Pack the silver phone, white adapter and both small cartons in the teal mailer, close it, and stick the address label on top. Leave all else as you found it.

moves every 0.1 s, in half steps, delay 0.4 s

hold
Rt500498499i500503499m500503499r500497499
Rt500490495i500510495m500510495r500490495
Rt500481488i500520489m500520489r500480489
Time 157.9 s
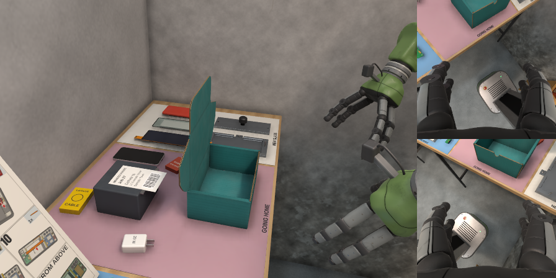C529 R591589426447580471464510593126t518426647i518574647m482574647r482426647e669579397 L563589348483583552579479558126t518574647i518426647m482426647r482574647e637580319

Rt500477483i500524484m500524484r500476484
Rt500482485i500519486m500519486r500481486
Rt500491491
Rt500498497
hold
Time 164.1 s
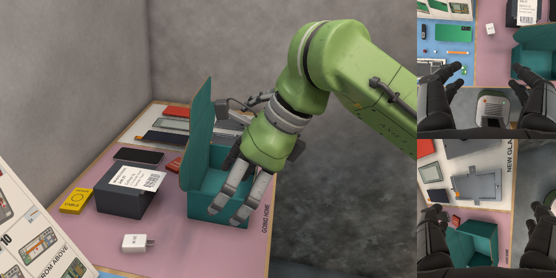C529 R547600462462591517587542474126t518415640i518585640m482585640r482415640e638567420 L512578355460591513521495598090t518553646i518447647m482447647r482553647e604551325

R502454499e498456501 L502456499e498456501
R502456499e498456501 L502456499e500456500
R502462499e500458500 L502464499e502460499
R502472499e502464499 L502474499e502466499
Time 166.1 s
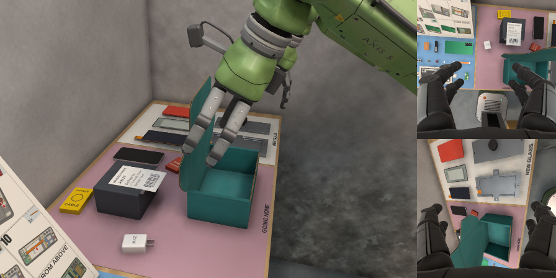C529 R531579469461591517587542475126t518415640i518585640m482585640r482415640e622547429 L497557361460591512519495598090t518553646i518447647m482447647r482553647e590531333

B557485510
B555486510
B553486509
B550487508
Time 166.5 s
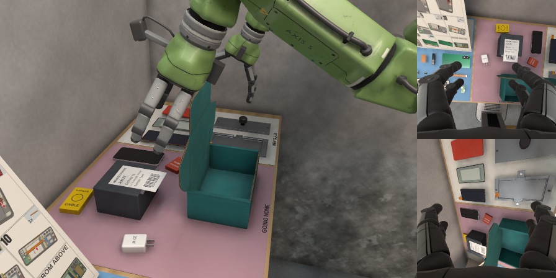C529 R507579478461591515588542478126t518415640i518585640m482585640r482415640e599547441 L477557369460591511517495599090t518553646i518447647m482447647r482553647e570530344

R505496496 B546488508
B539490507
B532491506
B525493505
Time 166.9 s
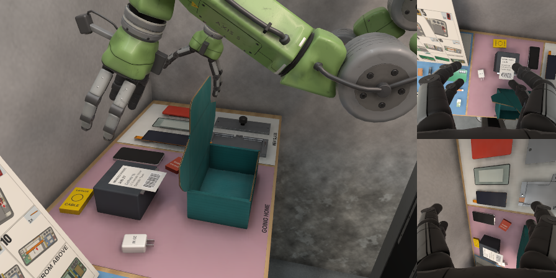C529 R484579487461591514589542480126t518415640i518585640m482585640r482415640e577547452 L456557378460591510514496599090t518553646i518447647m482447647r482553647e551531355

B518495503
B510497502
hold
hold
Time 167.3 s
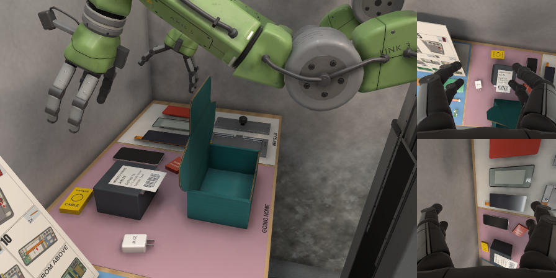C529 R469579492460591513589541482126t518415640i518585640m482585640r482415640e563547459 L443557382459591509512496599090t518553646i518447647m482447647r482553647e539531361

hold
hold
hold
hold
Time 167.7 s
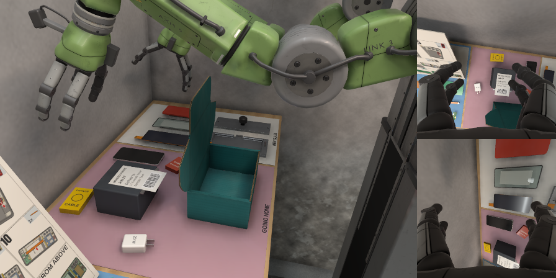C529 R466579493460591513589542482126t518415640i518585640m482585640r482415640e561547460 L442557383459591509512496599090t518553646i518447647m482447647r482553647e537531362

hold
hold
hold
R498508488499500498500 L499512504
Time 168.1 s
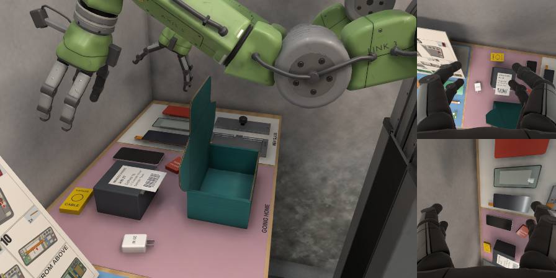C529 R466579492460591513589542482126t518415640i518585640m482585640r482415640e560547460 L442557383459591509512495599090t518553646i518447647m482447647r482553647e536530362

R492524475497500497500 L493530511
R482546455496500493500 L481556520
R474564441495500489500 L473578529501502502500
R470574430491498486500 L471590534
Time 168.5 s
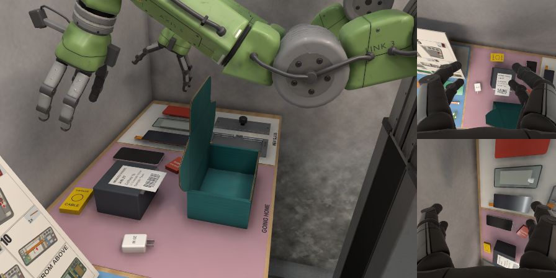C529 R466580492461591513589541482126t518415640i518585640m482585640r482415640e560547460 L441558383459591509512496599090t518553646i518447647m482447647r482553647e536531362

R469576426491498484500 L471594536
R471574425492500480500 L471594536499500502500
R470574428492500473500 L471596536
R468572430491500471500 L471596536499500502500
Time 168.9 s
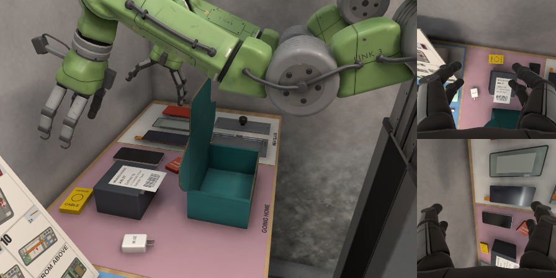C529 R461593480468594509592533481126t518415640i518585640m482585640r482415640e555548459 L436573389459591509512496599090t518553646i518447647m482447647r482553647e534536364

R469566434491500471500 L472596538499502502500
R478550450493500477500 L471592536497502503500
R488530468495500485500 L475584533497500503500
R497514484498500492500 L483562526
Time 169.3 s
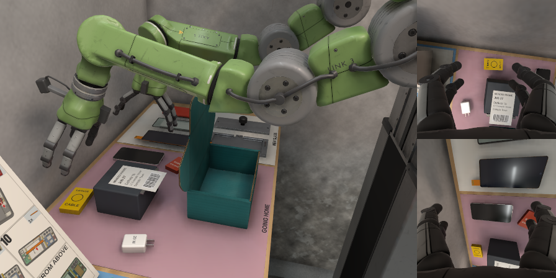C529 R454610464487599504597514480126t518415640i518585640m482584640r482415640e540545457 L429594397459591508512497599090t518553646i518447647m482447647r482553647e528541367

L491538517499500502500
L499516509
L502504501500500500500
hold
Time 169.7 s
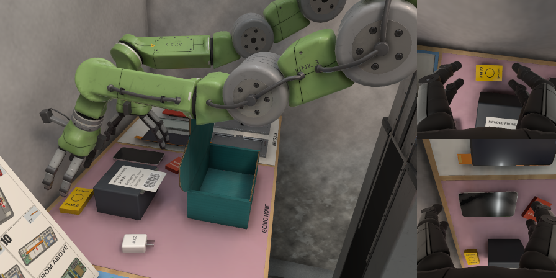C529 R451618456500600500598500479126t518415640i518585640m482584640r482415640e527540455 L423612404458591506513499599090t518553646i518447647m482447647r482553647e521543372

hold
R502510499
R502522501
R504534501
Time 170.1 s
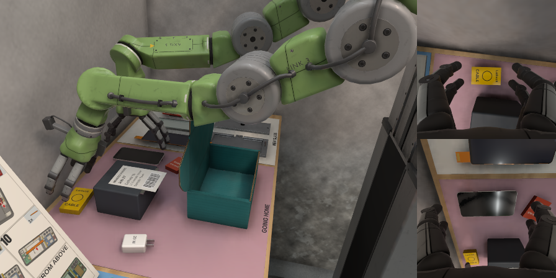C529 R451618456500600500598500479126t518415640i518585640m482584640r482415640e527540455 L423614405458591505513500599090t518553646i518447647m482447647r482553647e519543373

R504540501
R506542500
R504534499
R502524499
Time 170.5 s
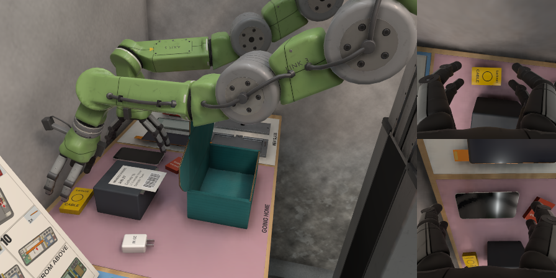C529 R451622456500600500598500479126t518415640i518585640m482584640r482415640e526540455 L422614404458591506513500599090t518553646i518447647m482447647r482553647e519543373

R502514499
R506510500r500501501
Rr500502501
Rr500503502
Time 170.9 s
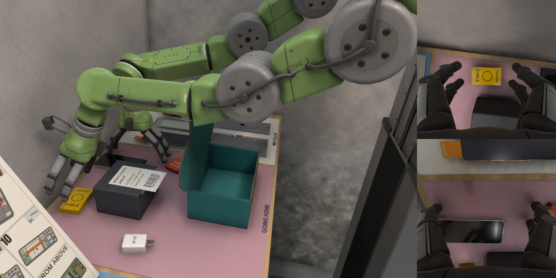C529 R451630456500600500598500479126t518415640i518585640m482584640r482414639e524540455 L423614405458591506513500599090t518553646i518447647m482447647r482553647e519543373

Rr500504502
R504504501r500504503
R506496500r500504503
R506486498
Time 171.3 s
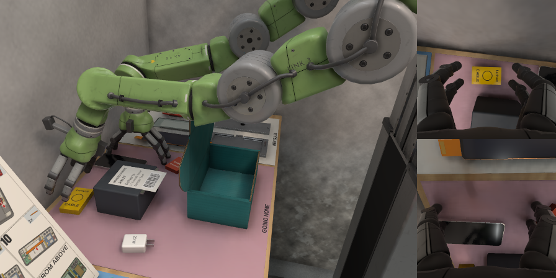C529 R451630456498600500598502479126t518415640i518585640m482584640r482413639e525541455 L423614404458591506513500599090t518553646i518447647m482447647r482553647e519543373

R503472491r500504502
R502456479499502498500
R502452460499506498500r500500499
R504456446499508498500r500498499
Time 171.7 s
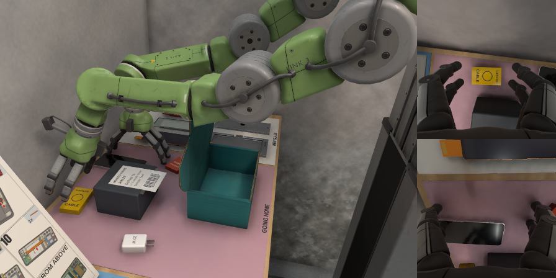C529 R451629456499600500598501479126t518415640i518585640m482584640r482415640e526541455 L423614404458591506513500599090t518553646i518447647m482447647r482553647e519543373

R502466451
R500480466500504500500
R499488484
R501496496
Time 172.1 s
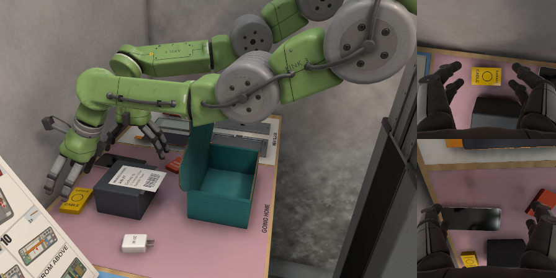C529 R451620448499600500597500476126t518415640i518585640m482584640r482417641e527541452 L423614405458591506513500599090t518553646i518447647m482447647r482553647e519543373

hold
hold
R504498501
hold
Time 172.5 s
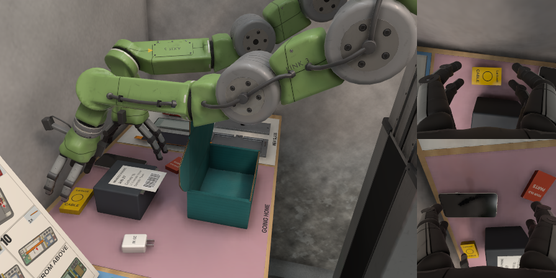C529 R451617444500600500597500474126t518415640i518585640m482584640r482416641e527540450 L422614404458591506513500599090t518553646i518447647m482447647r482553647e519543373

L504498499 B501500500
L510498499 B503500500
L516498497 B507500500
L520500496 B510500500
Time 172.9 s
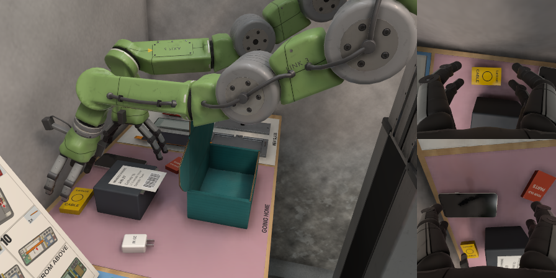C529 R451618444500600500597500474126t518415640i518585640m482584640r482416641e528540450 L423614404458591506513500599090t518553646i518447647m482447647r482553647e519543373

L524502495 B513500500
L524500495 B513500500
L524498495 B513500500
L524498495 B510500500
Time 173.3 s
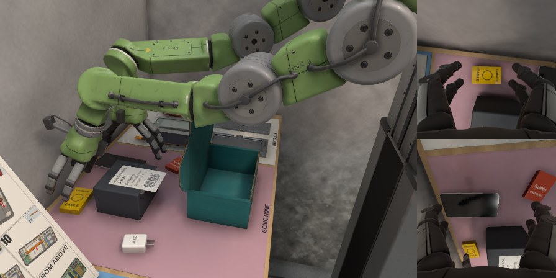C529 R449617444499600500597500474126t518415640i518585640m482584640r482416641e525540451 L423614404458591506513500599090t518553646i518447647m482447647r482553647e520544372

L518496497 B507500500
L512498498
hold
hold
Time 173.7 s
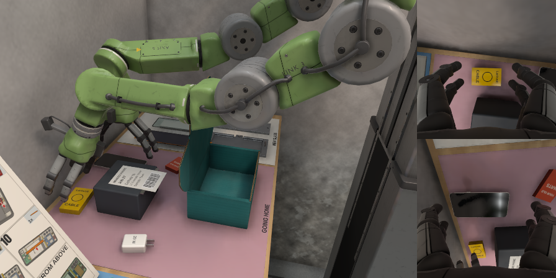C529 R443618446500600500597500474126t518415640i518585640m482584640r482416641e520540452 L422614405458591506513500599090t518553646i518447647m482447647r482553647e519545372

hold
hold
hold
hold
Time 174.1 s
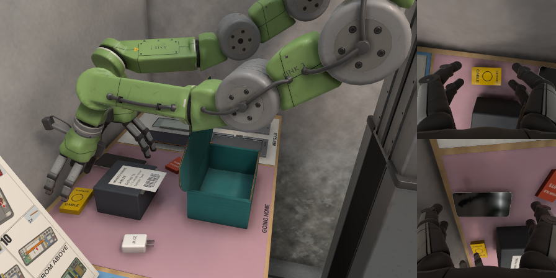C529 R443617446499600500597500474126t518415640i518585640m482584640r482416641e519541452 L423614404458591506513500599090t518553646i518447647m482447647r482553647e520546371

hold
hold
R498500501
R492506500
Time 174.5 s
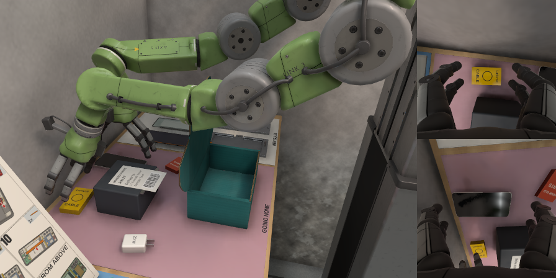C529 R443618446500600500597500474126t518415640i518585640m482584640r482416641e519540452 L422614405458591506513500599090t518553646i518447647m482447647r482553647e519545372

R490518501
R492532500
R496538501
R500538500
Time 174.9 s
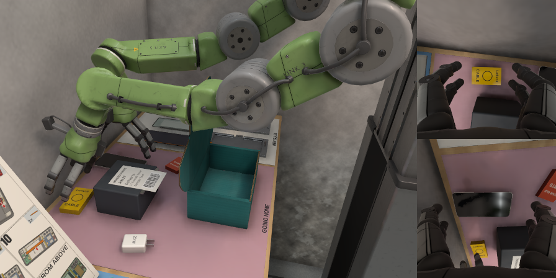C529 R442618446500600500597500474126t518415640i518585640m482584640r482416641e518540452 L423614404458591506513500599090t518553646i518447647m482447647r482553647e520545372

R502534501
R502526501
R504518501
R502510499
